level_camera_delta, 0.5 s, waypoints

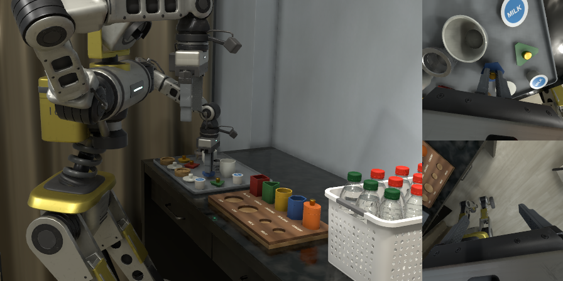R -35 184 1010, 0 100 0, -15 0 -99, 110. L 3 533 1746, 0 100 0, -31 0 -95, 15. Base. Camera 576, 1 24 97, 100 -2 0

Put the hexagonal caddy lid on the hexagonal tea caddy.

R500500500 L540438437500513500496 B500500500
